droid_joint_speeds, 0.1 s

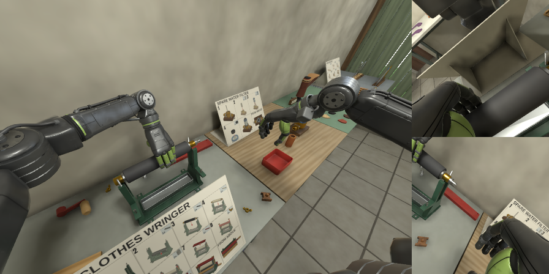R joints 107 84 -91 116 93 -66 8, 434 -342 334, 0 0 -100, 91 41 0, 35, tips 15 22 124, 21 72 125, 4 72 125, -13 73 122, -28 75 109. L joints 96 11 -100 55 124 -97 -113, 513 56 245, 16 7 -99, 91 38 17, 42, tips 15 -18 124, 20 -75 125, 3 -76 126, -12 -76 122, -27 -86 110. Torso joints 472. Base. Head -14 40. Camera 108 -23 669, 75 -19 -64, -25 -97 0

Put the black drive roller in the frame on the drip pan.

[0.01, 0.00, 0.01, 0.00, 0.01, -0.01, 0.00, 0.63, 0.000, 0.000, 0.000, 0.000, 0.000, 0.000, 0.000, 0.000, 0.000, 0.000, 0.000, 0.000, 0.000, 0.000, 0.000, -0.09, 0.02, -0.03, 0.04, -0.05, 0.09, -0.02, 0.72, 0.000, 0.000, 0.000, 0.000, 0.000, 0.000, 0.000, 0.000, 0.000, 0.000, 0.000, 0.000, 0.000, 0.000, 0.000, -0.005, 0.000, 0.000, 0.00, 0.00, 0.00]
